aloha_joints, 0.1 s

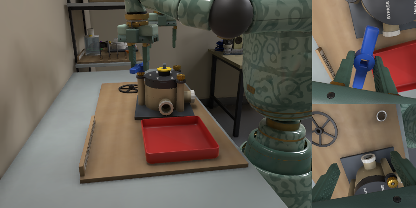R joints 109 40 -86 109 -123 120 125, 473 -162 215, -1 -1 -100, -99 10 1, 85. L joints 99 19 -76 74 131 -128 -19, 581 100 194, -2 -2 -100, -87 49 0, 31. Torso joints 251. Base. Camera 621 858 372, -11 -92 -37, -99 12 -2
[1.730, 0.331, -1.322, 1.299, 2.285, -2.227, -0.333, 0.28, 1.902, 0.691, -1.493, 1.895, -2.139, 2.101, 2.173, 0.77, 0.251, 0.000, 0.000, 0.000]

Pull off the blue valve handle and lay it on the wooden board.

[1.642, 0.330, -1.249, 1.187, 2.152, -2.224, -0.597, 0.00, 1.883, 0.542, -1.477, 1.825, -2.151, 2.093, 2.255, 0.71, 0.251, 0.000, 0.000, 0.000]
